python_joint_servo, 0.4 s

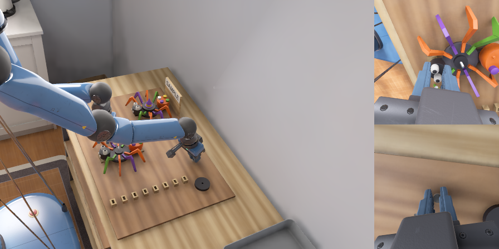R joints 1 38 40 8 -57 -21, 712 -203 32, 35 11 -93, 29 -96 0, 15. L joints -39 8 99 0 -107 105, 392 -41 92, 0 -1 -100, 91 -42 1, 23. Torso joints 699. Camera 117 -1018 1119, 40 62 -67, 88 -45 12
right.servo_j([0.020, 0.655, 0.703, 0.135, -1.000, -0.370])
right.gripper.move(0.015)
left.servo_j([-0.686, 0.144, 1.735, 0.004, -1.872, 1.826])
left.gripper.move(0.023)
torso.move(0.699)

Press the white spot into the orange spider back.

right.servo_j([-0.035, 0.449, 1.175, 0.129, -1.266, -0.361])
right.gripper.move(0.000)
left.servo_j([-0.490, 0.162, 1.760, 0.001, -1.918, 1.745])
